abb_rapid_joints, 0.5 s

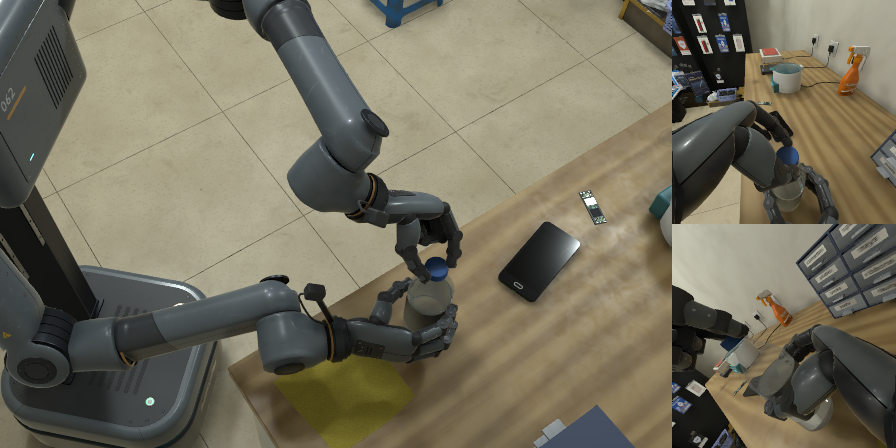R joints 17 17 -15 92 29 -22 76, 718 -125 89, 47 86 -20, 87 -48 0, 59, tips 17 9 124, 27 83 125, 6 84 125, -16 83 121. L joints 94 17 -74 54 -131 74 -57, 720 -114 183, 42 -39 -82, -65 -76 3, 16, tips 17 -22 123, 25 -63 124, 6 -46 63, -14 -43 57. Torso joints 686. Camera 679 -672 1121, -10 53 -84, 98 19 1
T_ROB_R: MoveAbsJ [17.3,17.3,-15.3,91.6,28.9,-22.3,75.9], vmax, fine, tool0;
T_ROB_R: g_MoveTo 58.7;
T_ROB_R: Set_thumb [16.5,8.5,123.6];
T_ROB_R: Set_index [26.9,83.1,124.6];
T_ROB_R: Set_middle [5.6,84.3,124.5];
T_ROB_R: Set_ring [-15.8,83.0,121.2];
T_ROB_L: MoveAbsJ [94.2,17.4,-74.2,54.4,-130.8,73.7,-56.5], vmax, fine, tool0;
T_ROB_L: g_MoveTo 15.9;
T_ROB_L: Set_thumb [17.2,-22.1,123.3];
T_ROB_L: Set_index [25.0,-63.3,124.4];
T_ROB_L: Set_middle [5.6,-45.6,62.9];
T_ROB_L: Set_ring [-13.5,-42.8,56.7];
Set_torso [685.9];

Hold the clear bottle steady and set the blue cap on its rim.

T_ROB_R: MoveAbsJ [17.4,17.4,-15.4,91.4,29.0,-22.3,75.9], vmax, fine, tool0;
T_ROB_R: g_MoveTo 44.0;
T_ROB_R: Set_thumb [18.5,34.9,119.8];
T_ROB_R: Set_index [25.9,69.0,123.5];
T_ROB_R: Set_middle [5.6,77.0,123.6];
T_ROB_R: Set_ring [-15.9,80.2,121.1];
T_ROB_L: MoveAbsJ [83.4,27.5,-66.2,54.0,-106.6,46.8,-113.9], vmax, fine, tool0;
T_ROB_L: g_MoveTo 0.6;
T_ROB_L: Set_thumb [20.8,-47.2,116.2];
T_ROB_L: Set_index [23.0,-40.4,114.5];
T_ROB_L: Set_middle [5.6,-45.6,62.8];
T_ROB_L: Set_ring [-13.6,-42.8,56.7];
